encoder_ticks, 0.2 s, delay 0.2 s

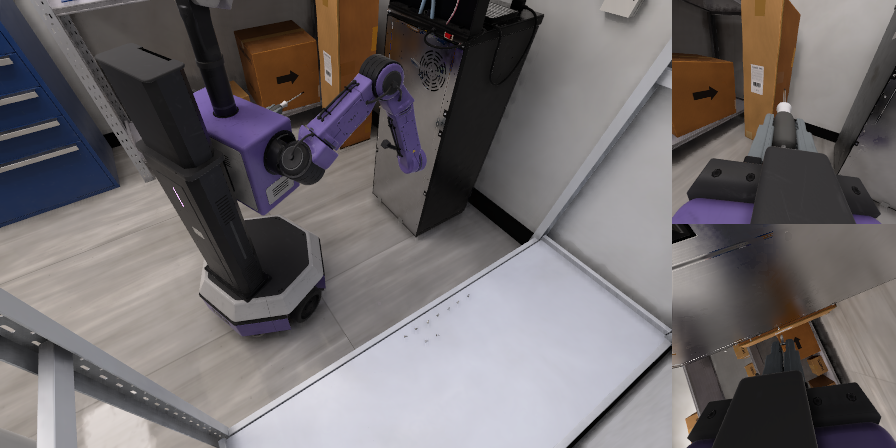R joints 130 15 -17 109 -87 83 94, 586 -284 583, 79 57 -24, -27 -2 -96, 7. L joints 26 83 108 132 -75 73 -82, 488 300 559, 100 0 0, 0 -100 -5, 29. Torso joints 365. Base. Camera -403 -727 1312, 51 41 -76, 60 -80 -3
3526,2214,1849,3287,1056,2998,3119,7,2342,2996,3278,3553,1191,2873,1120,29,365,0,0,2048

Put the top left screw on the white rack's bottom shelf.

3438,2268,1746,3245,923,2997,3095,0,2342,2996,3278,3553,1189,2875,1120,20,365,0,0,2048
